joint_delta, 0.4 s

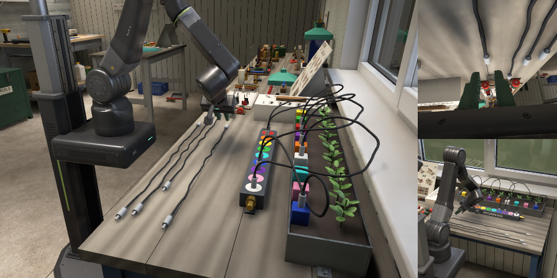R joints 7 38 98 52 63 51, 460 69 917, 2 71 -71, -100 2 0, 19. Torso joints 453. Base. Camera 678 -957 1278, -24 89 -39, 97 25 -1

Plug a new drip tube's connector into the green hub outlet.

R472519504521474490500 B500500500
